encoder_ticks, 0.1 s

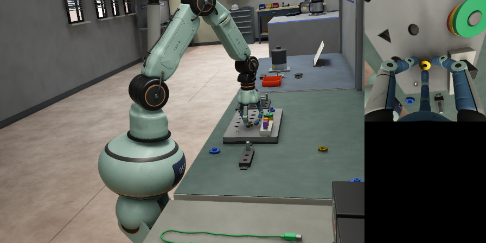R joints -44 27 116 -10 33 93, 300 304 29, -1 -1 -100, 75 -66 0, 32, tips 0 -25 146, 20 12 146, -21 11 146. Torso joints 282. Base. Camera 515 -1375 572, -28 92 -29, 96 26 -11
1550,2351,3368,1937,2422,3109,32,0,-25,146,20,12,146,-21,11,146,282,0,0,2048

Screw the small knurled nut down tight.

1551,2352,3367,1941,2424,2803,31,0,-24,146,21,12,146,-21,11,146,282,0,0,2048
